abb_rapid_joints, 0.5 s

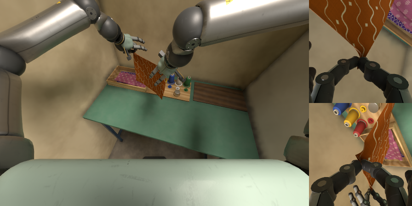R joints 125 23 -108 123 -70 -18 51, 562 -49 1121, 67 9 -74, -58 69 -43, 0, tips 0 -6 145, 23 88 141, 0 5 148, -23 78 145. L joints 96 37 -83 89 -65 -18 61, 734 135 1120, 64 -21 -74, -10 93 -35, 0, tips 0 4 144, 23 -77 145, 0 -8 148, -23 -78 145. Torso joints 744. Base. Head 0 56. Camera 120 2 1462, 56 0 -83, 0 -100 0
T_ROB_R: MoveAbsJ [124.6,23.4,-108.3,122.8,-69.9,-17.8,50.6], vmax, fine, tool0;
T_ROB_R: g_MoveTo 0.0;
T_ROB_R: Set_thumb [0.0,-6.1,145.0];
T_ROB_R: Set_index [23.0,88.0,140.7];
T_ROB_R: Set_middle [0.0,5.5,148.3];
T_ROB_R: Set_ring [-23.0,77.5,145.1];
T_ROB_L: MoveAbsJ [96.5,36.7,-82.9,89.2,-65.2,-17.9,61.3], vmax, fine, tool0;
T_ROB_L: g_MoveTo 0.0;
T_ROB_L: Set_thumb [0.0,3.9,144.4];
T_ROB_L: Set_index [23.0,-77.3,145.0];
T_ROB_L: Set_middle [0.0,-7.6,148.4];
T_ROB_L: Set_ring [-23.0,-77.5,145.1];
Set_torso [744.4];
Set_base [0.0,0.0,0.0];
Set_head [0.1,56.0];

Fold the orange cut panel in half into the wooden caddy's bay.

T_ROB_R: MoveAbsJ [124.6,23.4,-108.3,122.9,-70.0,-17.7,50.7], vmax, fine, tool0;
T_ROB_R: Set_thumb [0.0,9.7,136.6];
T_ROB_R: Set_index [23.0,89.3,140.2];
T_ROB_R: Set_middle [0.0,-22.3,131.9];
T_ROB_R: Set_ring [-23.0,77.2,145.2];
T_ROB_L: MoveAbsJ [96.4,36.8,-82.8,89.4,-65.2,-18.0,61.4], vmax, fine, tool0;
T_ROB_L: Set_thumb [0.0,-9.8,137.5];
T_ROB_L: Set_index [23.0,-77.7,145.5];
T_ROB_L: Set_middle [0.0,19.6,133.3];
T_ROB_L: Set_ring [-23.0,-77.6,145.0];
Set_base [97.2,-71.5,14.7];
